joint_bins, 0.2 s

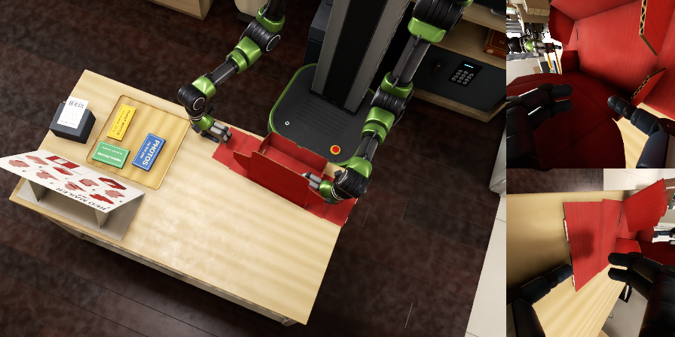R joints 14 17 77 11 -91 -106, 571 -213 799, 4 77 -64, -10 64 76, 45, tips 0 -32 130, 12 30 130, -12 30 130. L joints 5 16 88 14 -97 -91, 593 128 867, 12 -80 -59, 9 60 -80, 45, tips 0 31 129, 12 -30 130, -12 -30 130. Torso joints 613. Base. Camera 1128 227 2548, -28 -16 -95, -52 85 1

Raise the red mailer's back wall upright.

128 128 128 128 128 128 92 128 128 128 128 128 128 128 128 128 127 128 128 128 129 129 112 128 128 128 128 128 128 128 128 128 128 128 128 128
